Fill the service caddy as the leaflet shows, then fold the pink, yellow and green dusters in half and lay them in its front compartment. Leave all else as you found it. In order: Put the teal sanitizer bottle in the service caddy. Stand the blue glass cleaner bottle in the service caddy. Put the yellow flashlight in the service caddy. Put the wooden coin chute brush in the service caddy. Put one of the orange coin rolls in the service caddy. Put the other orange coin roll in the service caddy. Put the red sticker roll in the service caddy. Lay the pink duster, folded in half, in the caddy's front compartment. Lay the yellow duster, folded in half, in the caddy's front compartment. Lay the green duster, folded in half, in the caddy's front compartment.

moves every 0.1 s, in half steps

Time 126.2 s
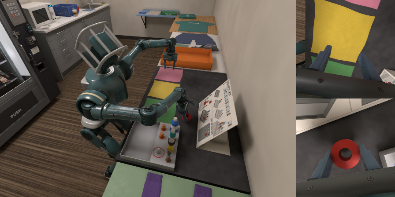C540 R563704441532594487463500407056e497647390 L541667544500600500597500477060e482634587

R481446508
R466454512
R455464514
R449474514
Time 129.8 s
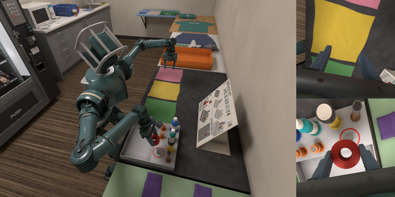C540 R505687379533594490471500404056e436642331 L541667544500600499597500477060e482634587

R519528472498500499500
R522528484
R522522491
R515516496
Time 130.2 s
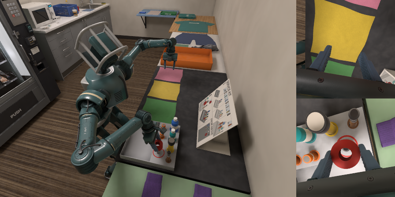C540 R510693376533594490471500404056e436645331 L541667544500600500597500477060e482634587

R511510498
hold
hold
R500500500
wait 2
R500506500
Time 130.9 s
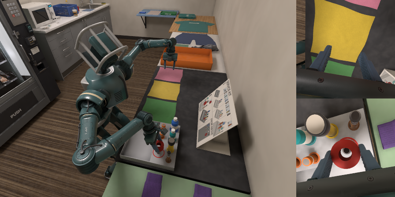C540 R511693376533594490471500404056e437645331 L541667544500600500597500477060e482634587

R500512500
R502512501
R502508501
R500504500
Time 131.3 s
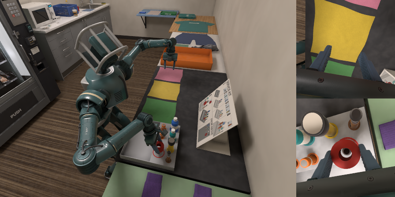C540 R511696376533594490471500404056e437646331 L541667544500600500597500477060e482634587

hold
R500502500
R500506500
R500508500
